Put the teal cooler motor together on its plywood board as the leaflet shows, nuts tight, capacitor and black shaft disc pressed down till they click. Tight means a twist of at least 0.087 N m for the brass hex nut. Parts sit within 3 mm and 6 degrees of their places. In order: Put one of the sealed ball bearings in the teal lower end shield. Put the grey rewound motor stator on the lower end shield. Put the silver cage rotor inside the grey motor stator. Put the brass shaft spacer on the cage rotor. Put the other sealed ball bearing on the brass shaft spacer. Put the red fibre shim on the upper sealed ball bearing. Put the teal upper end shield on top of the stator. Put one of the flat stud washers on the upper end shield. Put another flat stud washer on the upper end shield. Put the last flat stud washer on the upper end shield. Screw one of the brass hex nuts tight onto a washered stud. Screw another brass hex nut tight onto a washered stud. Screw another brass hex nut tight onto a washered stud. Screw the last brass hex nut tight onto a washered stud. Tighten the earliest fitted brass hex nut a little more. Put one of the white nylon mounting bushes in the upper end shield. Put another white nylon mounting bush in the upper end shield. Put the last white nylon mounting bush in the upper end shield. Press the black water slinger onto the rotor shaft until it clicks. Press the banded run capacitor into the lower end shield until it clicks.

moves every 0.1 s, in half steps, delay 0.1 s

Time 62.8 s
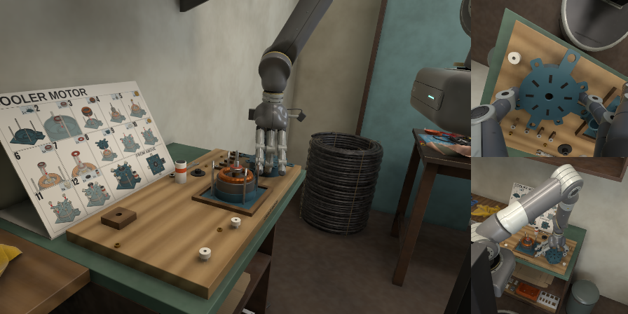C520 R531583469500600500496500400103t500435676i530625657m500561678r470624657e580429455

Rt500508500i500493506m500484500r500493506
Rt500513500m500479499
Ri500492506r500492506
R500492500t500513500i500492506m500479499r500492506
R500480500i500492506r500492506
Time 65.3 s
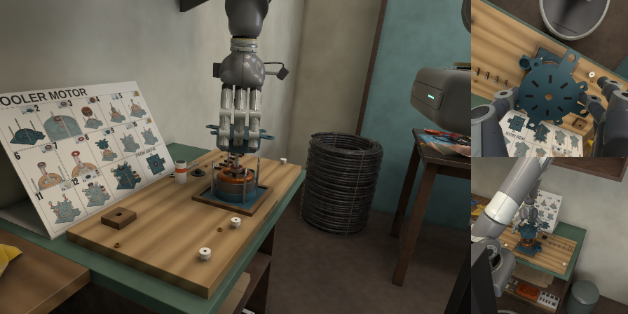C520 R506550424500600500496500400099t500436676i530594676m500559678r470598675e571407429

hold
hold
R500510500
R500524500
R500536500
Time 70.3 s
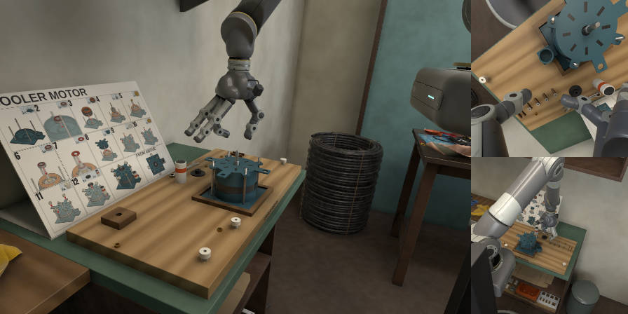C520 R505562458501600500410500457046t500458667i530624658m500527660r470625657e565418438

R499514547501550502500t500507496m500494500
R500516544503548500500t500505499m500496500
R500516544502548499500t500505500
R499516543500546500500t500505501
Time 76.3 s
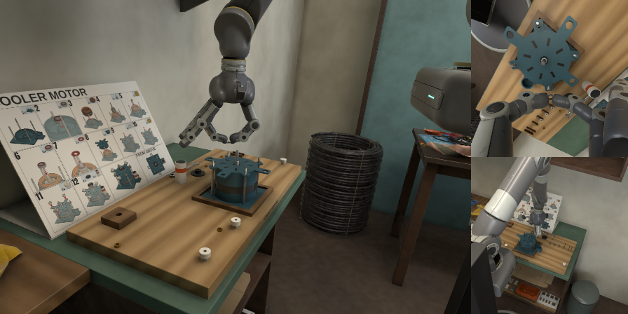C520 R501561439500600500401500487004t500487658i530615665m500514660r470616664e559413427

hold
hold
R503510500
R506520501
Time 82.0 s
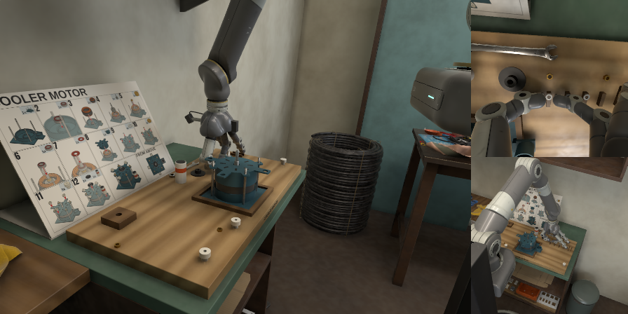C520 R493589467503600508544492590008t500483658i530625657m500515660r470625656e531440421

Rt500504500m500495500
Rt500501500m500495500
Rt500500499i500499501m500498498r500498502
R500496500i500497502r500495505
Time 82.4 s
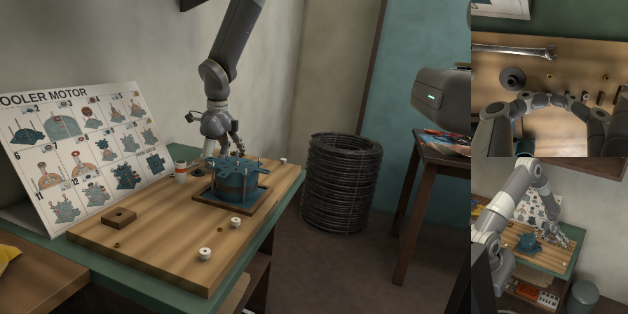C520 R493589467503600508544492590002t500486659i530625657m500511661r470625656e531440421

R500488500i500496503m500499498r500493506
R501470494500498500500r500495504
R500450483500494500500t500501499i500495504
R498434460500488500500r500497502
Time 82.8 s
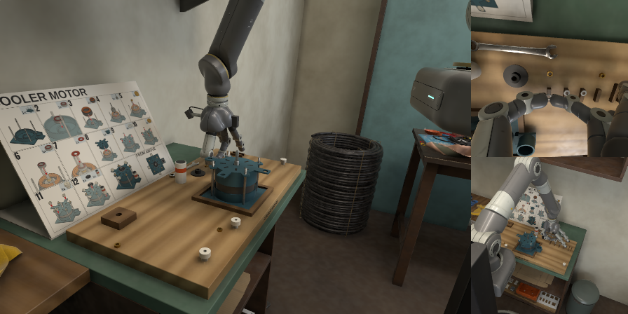C520 R493584467503600508542492590003t500485658i530620660m500511660r470618662e532437420

R499426430500480500500
R499430405500474497500
R496440392500472497500
R497452386499472498500
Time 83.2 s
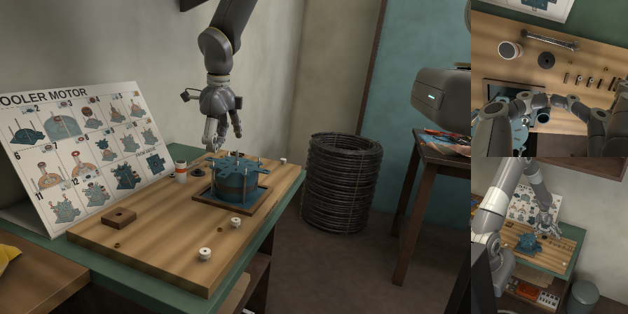C520 R492569450501600509527491596003t500485658i530617664m500511660r470616664e537423410

R497460386499474498500
R499468395499478498500
R498478411499482498500
R497492438499490498500
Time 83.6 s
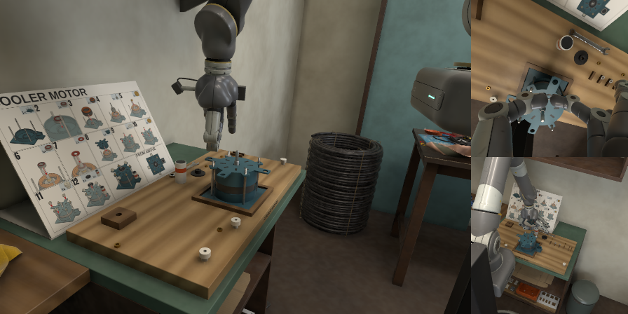C520 R492561426500600509509491599003t500485658i530616664m500511660r470616664e542412395

R499506471499496498500
R499512491
hold
hold
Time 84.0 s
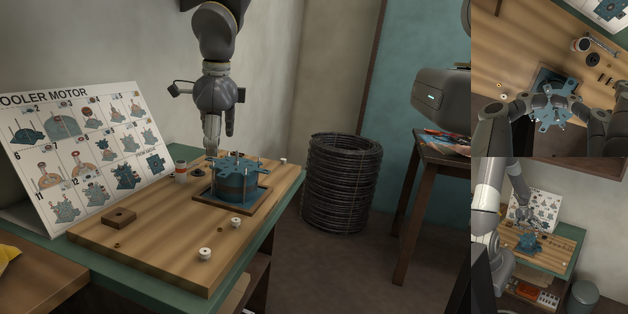C520 R491562420500600509506491599003t500485658i530616664m500511660r470616664e542411390

hold
R503510500e497504510
R503522500
R501530502
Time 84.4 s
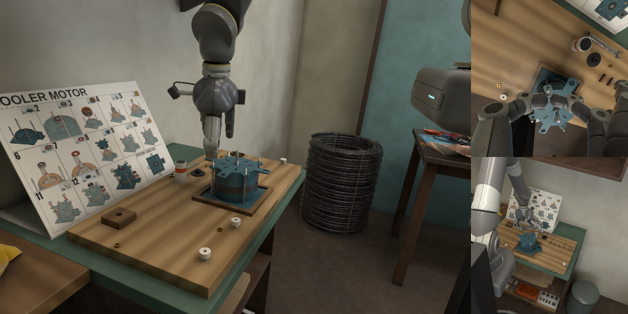C520 R492563420500600508506492599003t500485658i530616664m500511660r470616664e542411391

R500530500
R500526500
R500518500
R500510500
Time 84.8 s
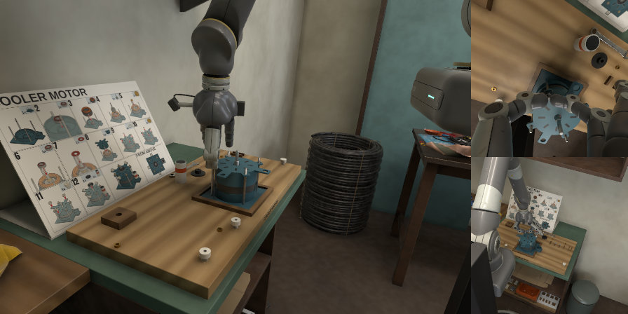C520 R492569420501600508506492599003t500485658i530616664m500511660r470616664e538415393

hold
hold
hold
Rm500499500
Rt500501500m500499500
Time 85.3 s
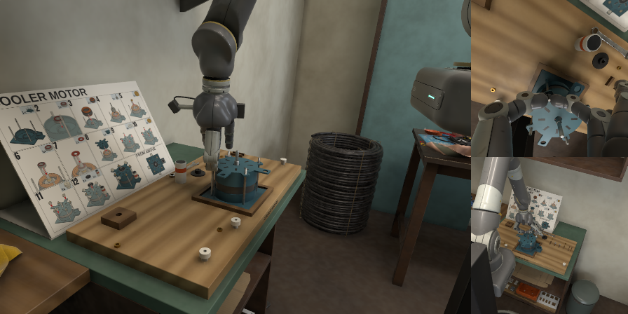C520 R492570420500600508506492599003t500485657i530616664m500511660r470616664e537416393

Rt500498500m500502500
Rt500497500m500503500
Rt500496500m500504500
Ri500501499m500504500r500501499
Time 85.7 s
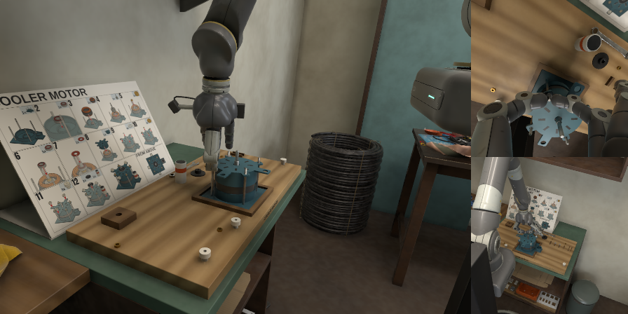C520 R492570420500600508506492599006t500484658i530616664m500513660r470616664e537416393

Ri500504497r500505496
Ri500506495r500506495
R500492500i500506495r500506495
R500478500i500504496r500504497
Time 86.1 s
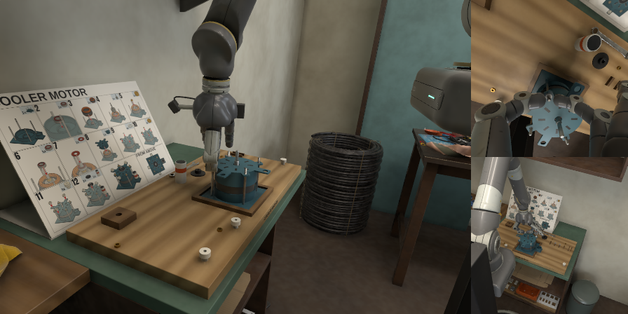C520 R492570420500600508506492599012t500482657i530621660m500517660r470621660e537416393

R501466509500498500500i500503498r500503498
R504462527500492500500
R508468556500486500500
R511478588500480500500
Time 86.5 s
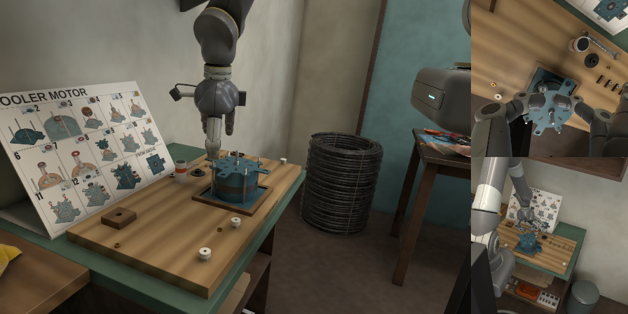C520 R492563424500600509501491600012t500481657i530625657m500517660r470625657e541412394

R516488612500472500500
R517500620500466500500
R518512622500466500500
R517520623500464500500
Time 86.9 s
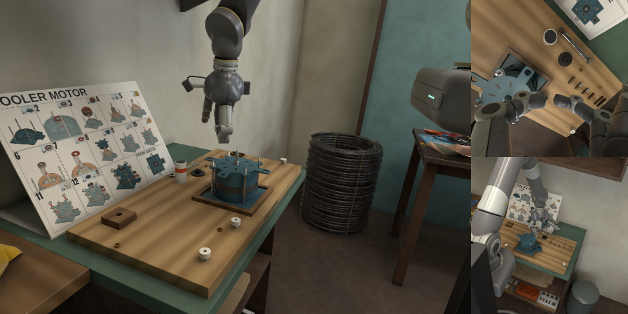C520 R496561448498600508479491597012t500481657i530624657m500517660r470624657e546412408

R516530619500464500500
R515542614501466502500
R514554598501470502500
R512564575501476502500
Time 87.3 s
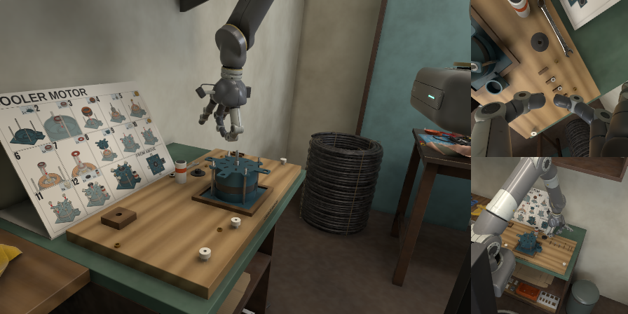C520 R499569474496600507454492588012t500481657i530624657m500517660r470624657e550421428

R508560549501484502500e506554553
R502546523501490502500
R499526506
hold
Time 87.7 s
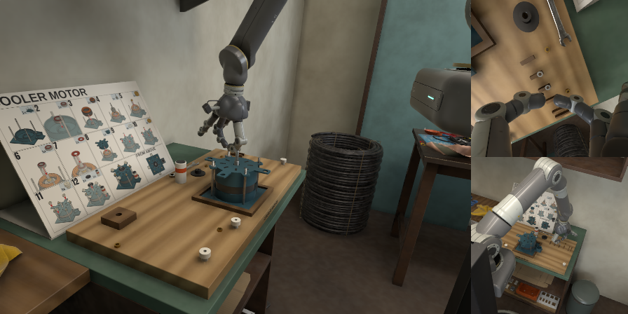C520 R500581483495600506444492583012t500481657i530624657m500517660r470624657e551433440

hold
hold
hold
R500514500502498499500
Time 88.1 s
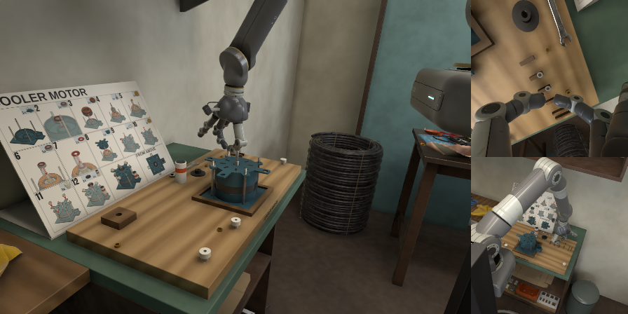C520 R500581483495600507445491583012t500481657i530624657m500517660r470624657e551434441

R500526500
R500532500
R500530500
R502524499
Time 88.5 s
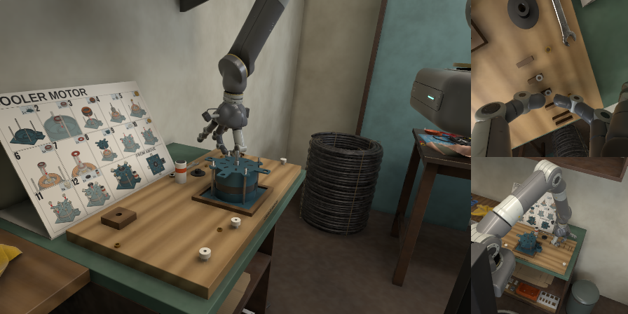C520 R500587483495600507444491582012t500481657i530624657m500517660r470624657e549437441

R499514498
hold
hold
Rt500503501m500496500
Rt500504501m500495500
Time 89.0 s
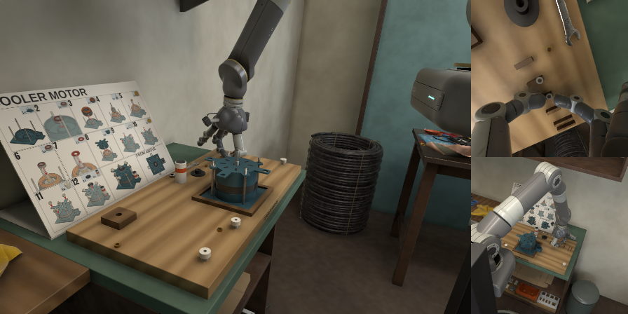C520 R500589483495600508444491582012t500482657i530624657m500517660r470624657e548439442

Rm500495500
Rt500504501m500495500
Rt500504500m500495500
Rt500499500m500499499
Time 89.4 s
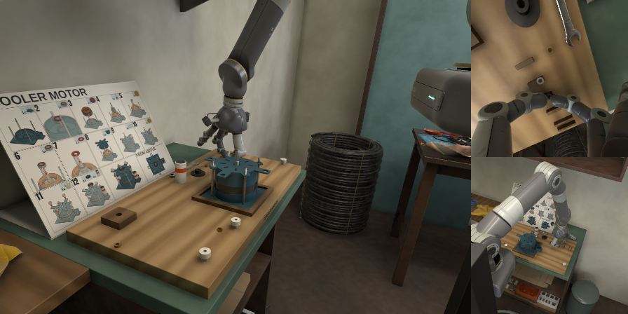C520 R500589483495600507444491582004t500484658i530624657m500512660r470624657e548439442

R498502501t500500499i500498501m500498498r500498501
R498494501i500497503r500497503
R502482499t500502500i500495504m500497499r500497503
R505460489500498500500i500494505r500494504
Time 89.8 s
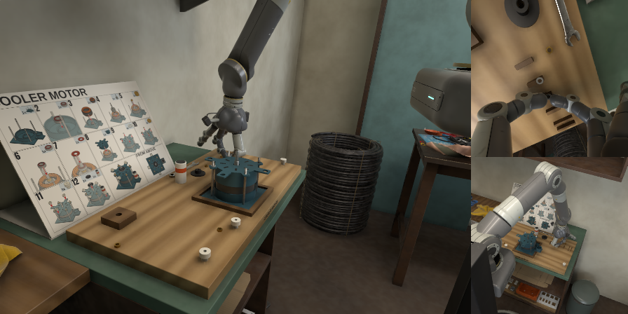C520 R500588483495600508444491582004t500484658i530623659m500511660r470622659e548439442

R510442476500496500500t500502499i500497502r500497502
R519432447500492500500
R529432420500490500500
R535438404499490498500
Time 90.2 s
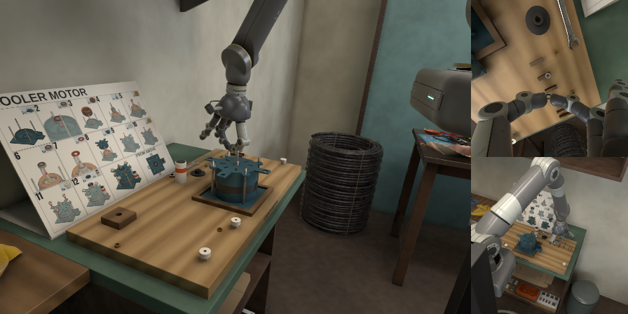C520 R502577477494600508441491580004t500484658i530614666m500511661r470614666e552428437

R538448399499488498500
R539460396499488498500
R540466395499488498500
R539470396499490498500
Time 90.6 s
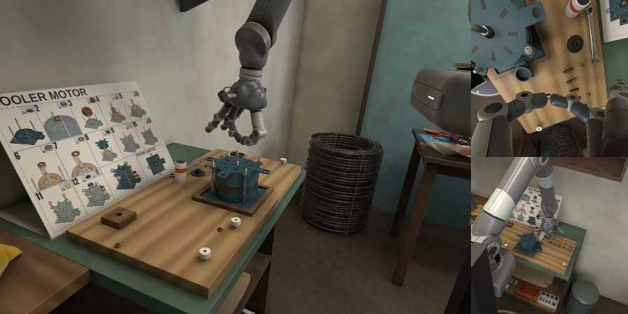C520 R510565455493599508434490575004t500484658i530614666m500511661r470614666e557411423

R536476403499492498500
R529486420498494497500
R521494440496494498500
R513504466
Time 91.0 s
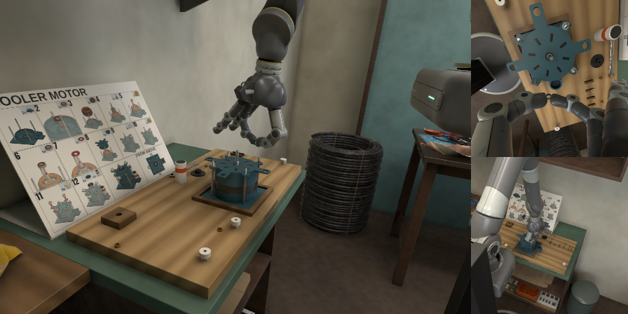C520 R518560434494600507429490570004t500484658i530614666m500511661r470614666e561402410

R505512487
hold
hold
R500500500
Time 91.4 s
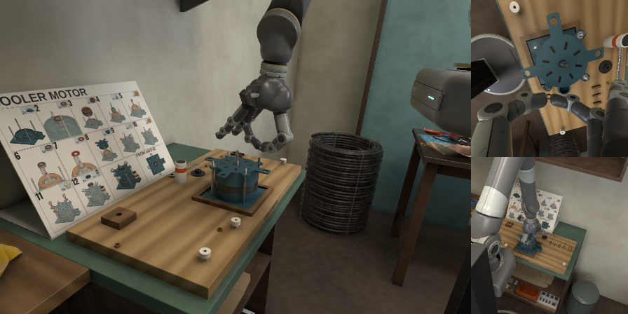C520 R520561430494600506428491569004t500484658i530614666m500511661r470614666e560402409

hold
R500502500
R500510500
R501520502
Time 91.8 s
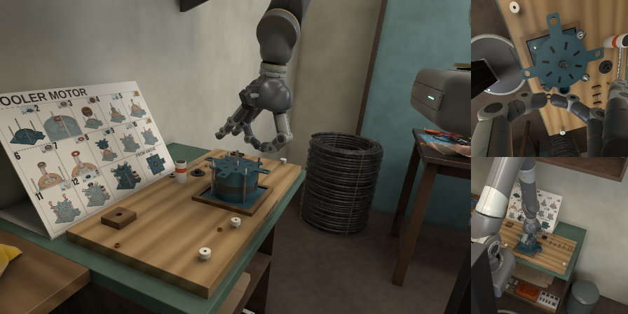C520 R520562430494600506428492569004t500484658i530614666m500511661r470614666e560402409

R498528501
R498532501
R500526500
R502518499
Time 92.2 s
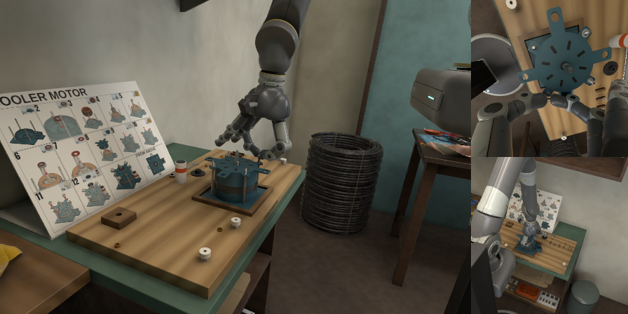C520 R520567430494600506428492569004t500484658i530614666m500511661r470614666e556406411

R500510500
hold
hold
hold
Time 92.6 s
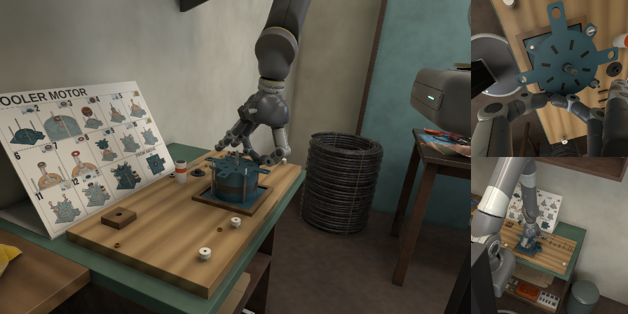C520 R520570430494600506428492569004t500484658i530614666m500511661r470614666e554408411

Rt500501500i500503498m500498499r500503498
Rt500499500i500501500m500499500r500501500
Rt500498500m500502500
Rt500497500m500503500
Rt500496500m500505500
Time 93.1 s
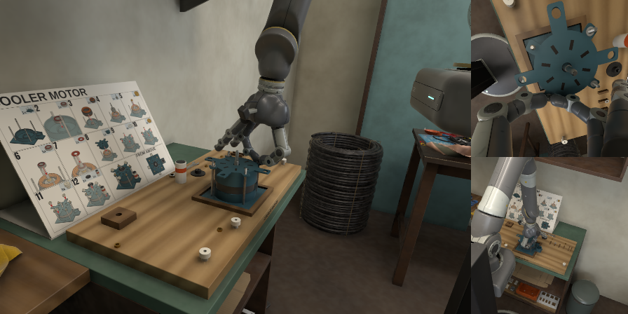C520 R520570430494600506428492569005t500484658i530614666m500512661r470614666e554408411

Rt500498500i500502499m500505500r500502499
Ri500506496r500506495
Ri500507494r500507494
R500492500i500506495m500500499r500507494
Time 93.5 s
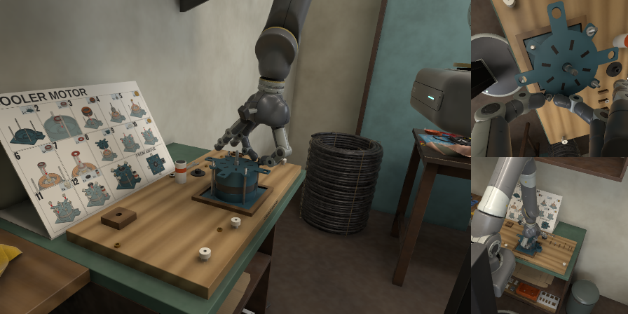C520 R520570430494600506428492569013t500481658i530617664m500517661r470616664e554408411

R500480500500498500500i500505496r500505495
R495474511500488500500r500504497
R485476530500474500500i500504497
R474486553499454498500i500503497
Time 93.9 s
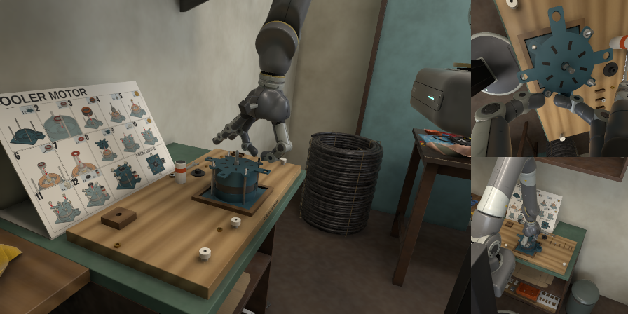C520 R519566431494600506426491566013t500481658i530622660m500517660r470623658e557406411

R464500570499434496500
R460510578499420496500e524542596
R460514575498414497500e525550597
R464516573499414496500e518554583
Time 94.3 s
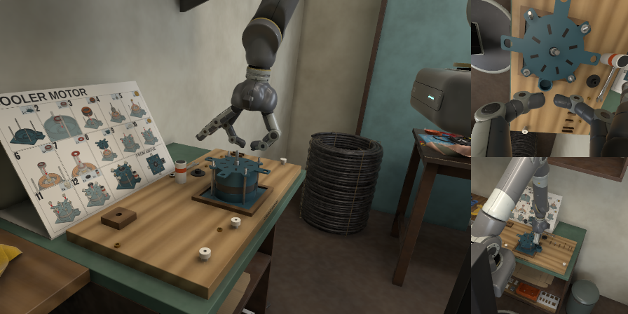C520 R512566444494600502403494525013t500481658i530624657m500517660r470624658e562411427

R464520570500414497500e511558571
R463526568500414497500e507562564
R464530570502414496500e499566557
R466534569503418498500e493568549
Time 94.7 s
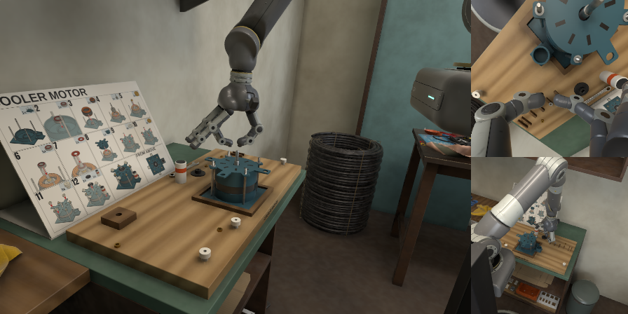C520 R504570460497600498408497460013t500481658i530625657m500517660r470624658e565424444

R467540563504426499500e490570541
R473540549504442499500
R485534528503464500500
R493522510503482500500
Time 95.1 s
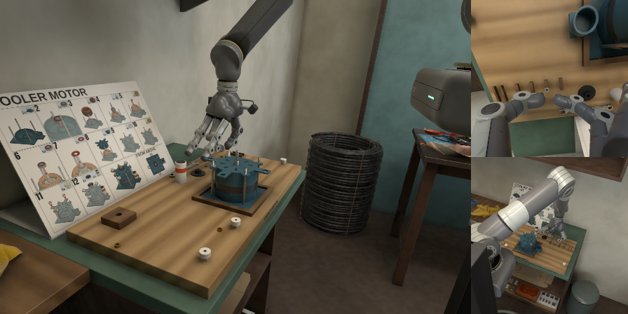C520 R497578474500600499443500418013t500481658i530625657m500517660r470624658e563439453

hold
hold
R500500500
hold
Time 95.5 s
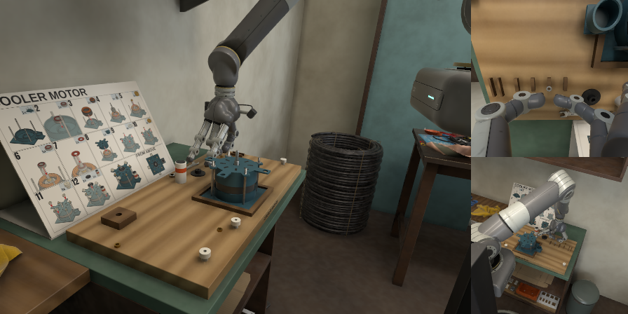C520 R496581475500600500450500413013t500481658i530625657m500517660r470624658e562441454

R500506500
R502518499498500501500
R502528499
R500532500
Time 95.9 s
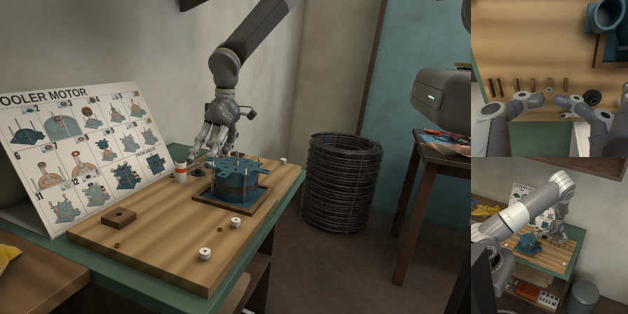C520 R496583475500600500450500413013t500481658i530625657m500517660r470624658e562443455

R500526500
R500518500
hold
R500502500
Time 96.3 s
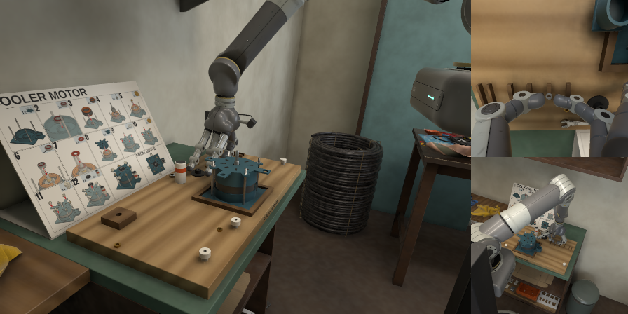C520 R496589475500600500450500413013t500481658i530625657m500517660r470624658e560447456

hold
hold
R500500500t500505500m500495500
hold
Rt500505500m500495500
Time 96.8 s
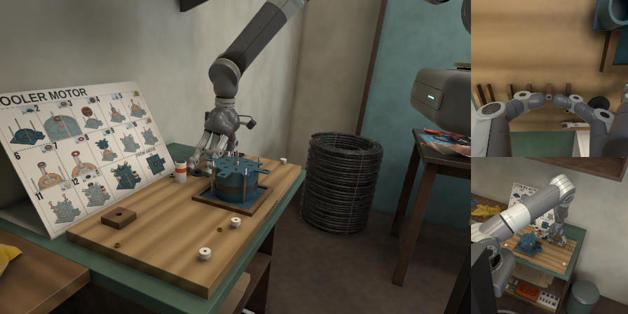C520 R496589475500600500450500413009t500483658i530625657m500515660r470624658e560447456

Rt500504500m500495500
Rt500504500m500495500
Rt500500499i500499501m500498499
R500496500i500496504r500498501
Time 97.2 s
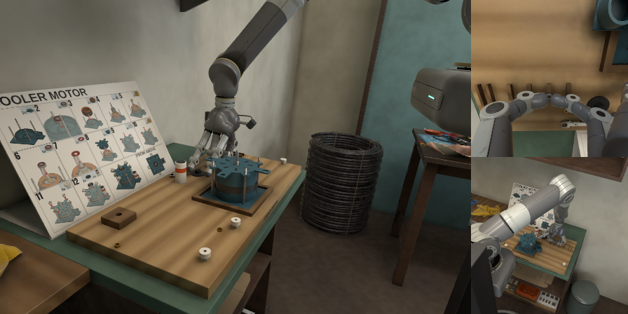C520 R496589475499600500450500413002t500486659i530625657m500511661r470624658e560447456

R500490500i500494505r500497502
R500470500500502500500r500497502
R500446497499506498500
R503420488499512498500i500497502r500503497
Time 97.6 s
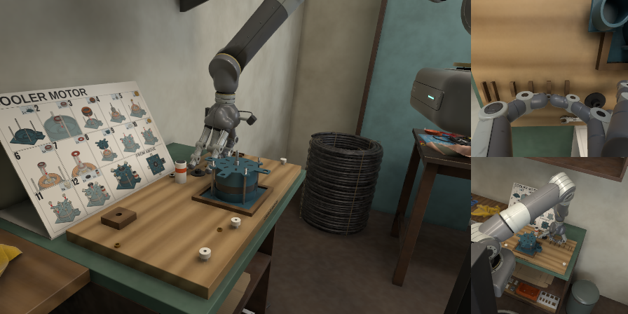C520 R496584475500600500449500414002t500485658i530619662m500511660r470616665e561445455

R506400471500518500500
R512394447500524500500
R516404422499528498500
R521426402499530498500e521420443
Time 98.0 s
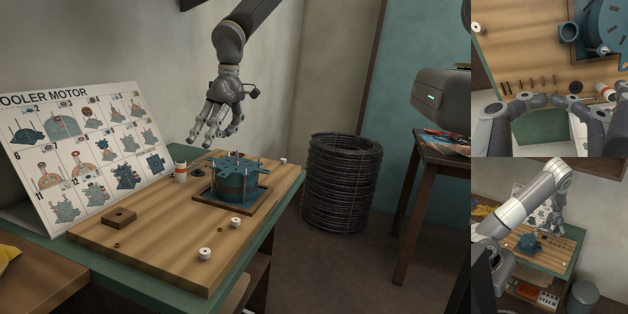C520 R498563466499600500437500423002t500485658i530616663m500511660r470614666e566428448

R523450388499530498500
R527470380499530498500
R526486375499532498500
R526502375497530500500
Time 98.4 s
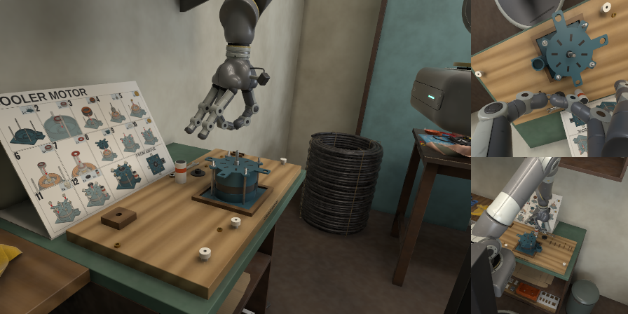C520 R504553442499600501420500440002t500485658i530616664m500511660r470614666e569411434

R528514377497528500500
R525522391499522498500
R521528409499516498500
R513530439497510500500
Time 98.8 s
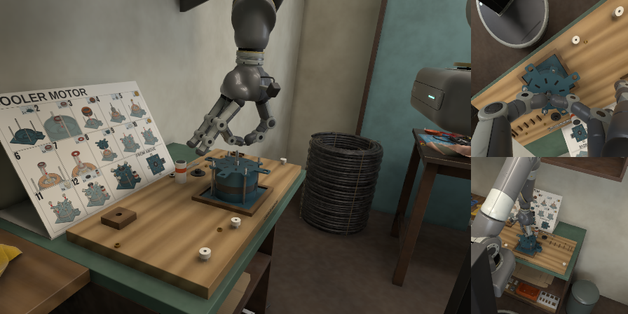C520 R509557416500600501410500456002t500485658i530616664m500511660r470614666e564405420

R507528473497506500500t500501500i500499501r500505496
R504518492
R502508499500500500500
hold
